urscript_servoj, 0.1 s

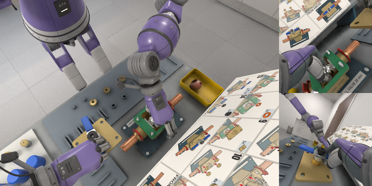R joints 113 51 -122 72 -3 58 82, 519 -184 143, -7 46 -89, 25 87 43, 0, tips 16 45 121, 24 52 124, 5 41 119, -11 43 56. L joints 79 23 -78 93 26 -68 60, 553 -3 50, 6 0 -100, -97 23 -5, 49, tips 13 -15 125, 17 -51 125, 4 -106 125, -12 -107 122. Torso joints 471. Base. Camera 655 -160 605, -37 30 -88, 66 75 -2
servoj([1.9667, 0.8829, -2.1303, 1.2524, -0.0593, 1.0092, 1.4391]) # right
rq_move(255) # right
set_thumb([0.016, 0.045, 0.121]) # right
set_index([0.024, 0.052, 0.124]) # right
set_middle([0.005, 0.041, 0.119]) # right
set_ring([-0.011, 0.043, 0.056]) # right
servoj([1.3718, 0.4044, -1.3627, 1.6205, 0.4492, -1.1810, 1.0520]) # left
rq_move(126) # left
set_thumb([0.013, -0.015, 0.125]) # left
set_index([0.017, -0.051, 0.125]) # left
set_middle([0.004, -0.106, 0.125]) # left
set_ring([-0.012, -0.107, 0.122]) # left
set_torso([0.471])
set_base([0.000, 0.000, 0.0000])

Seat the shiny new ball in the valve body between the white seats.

servoj([1.9736, 0.8832, -2.1344, 1.2534, -0.0611, 1.0135, 1.4505]) # right
set_thumb([0.017, 0.071, 0.107]) # right
set_index([0.018, 0.031, 0.113]) # right
set_middle([0.004, 0.033, 0.112]) # right
set_ring([-0.011, 0.044, 0.056]) # right
servoj([1.3700, 0.4045, -1.3628, 1.6184, 0.4487, -1.1788, 1.0517]) # left
rq_move(165) # left
set_thumb([0.014, -0.024, 0.124]) # left
set_index([0.018, -0.046, 0.124]) # left
